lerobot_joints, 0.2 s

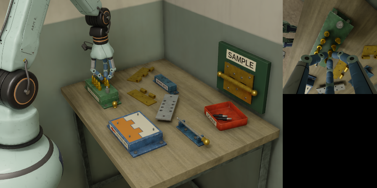R joints -31 18 115 -6 40 37, 358 223 91, -1 0 -100, 100 -3 -1, 14, tips 0 -15 146, 13 8 146, -13 7 147. Torso joints 269. Base. Camera -117 -1009 728, 40 78 -49, 87 -49 -6
{"j1.pos": -30.8, "j2.pos": 18.5, "j3.pos": 114.7, "j4.pos": -5.8, "j5.pos": 40.1, "j6.pos": 36.6, "grip.pos": 10, "thumb_x.pos": 0.0, "thumb_y.pos": -14.8, "thumb_z.pos": 146.3, "index_x.pos": 13.0, "index_y.pos": 7.8, "index_z.pos": 146.5, "middle_x.pos": -13.0, "middle_y.pos": 7.4, "middle_z.pos": 146.6, "t1.pos": 268.8, "forward.pos": 0.0, "left.pos": 0.0, "turn_left.pos": 0.0}

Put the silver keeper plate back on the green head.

{"j1.pos": -30.9, "j2.pos": 17.0, "j3.pos": 114.0, "j4.pos": -5.6, "j5.pos": 42.3, "j6.pos": 36.4, "grip.pos": 10, "thumb_x.pos": 0.0, "thumb_y.pos": -14.8, "thumb_z.pos": 146.2, "index_x.pos": 13.5, "index_y.pos": 7.4, "index_z.pos": 146.5, "middle_x.pos": -12.5, "middle_y.pos": 7.8, "middle_z.pos": 146.7, "t1.pos": 268.8, "forward.pos": 0.0, "left.pos": 0.0, "turn_left.pos": 0.0}
